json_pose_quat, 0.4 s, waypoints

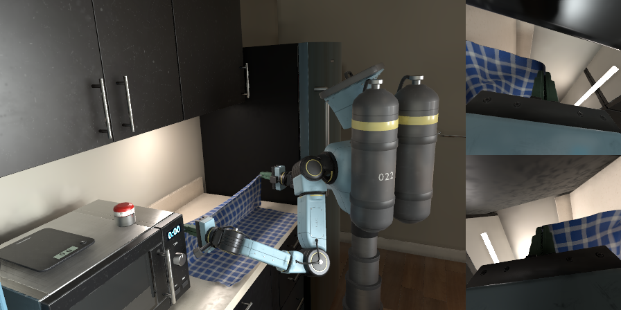R 487 238 1100, 87 50 -3, -3 0 -100, 2. L 64 701 1097, 83 56 -3, 1 3 100, 2. Camera -1141 861 1678, 93 -27 -26, -30 -95 -7
{"right": {"position": [0.487, 0.238, 1.100], "rotation": [0.606, -0.618, 0.362, -0.347], "gripper": 0.002}, "left": {"position": [0.064, 0.701, 1.097], "rotation": [0.335, 0.331, 0.635, 0.612], "gripper": 0.002}}

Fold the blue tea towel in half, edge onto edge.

{"right": {"position": [0.469, 0.221, 1.086], "rotation": [0.598, -0.635, 0.360, -0.331], "gripper": 0.000}, "left": {"position": [0.055, 0.692, 1.078], "rotation": [0.331, 0.349, 0.646, 0.592], "gripper": 0.000}}
